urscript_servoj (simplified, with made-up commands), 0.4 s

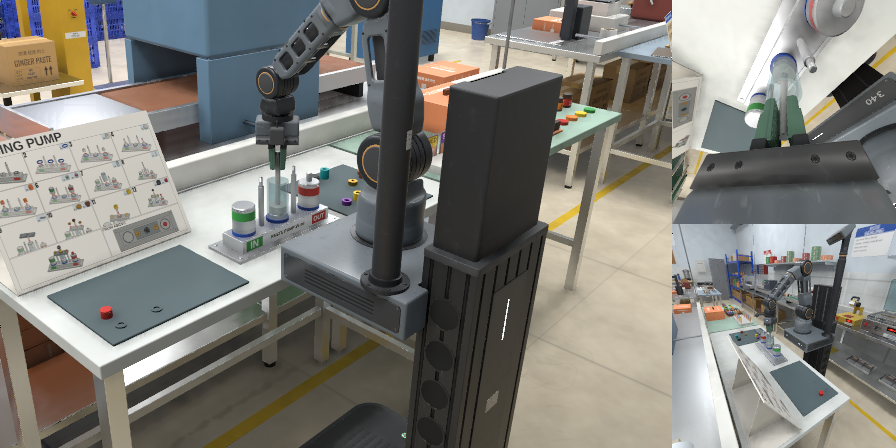R joints -2 4 132 0 45 48, 377 11 176, 0 0 -100, -72 -69 0, 11. Torso joints 510. Base. Camera -704 1056 730, 59 -69 -43, -75 -66 4
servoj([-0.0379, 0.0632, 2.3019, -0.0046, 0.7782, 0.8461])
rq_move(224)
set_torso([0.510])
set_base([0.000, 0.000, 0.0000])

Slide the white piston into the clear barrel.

servoj([-0.0371, 0.0634, 2.3018, -0.0032, 0.7783, 0.8460])
rq_move(183)
set_base([0.000, 0.000, -0.0003])
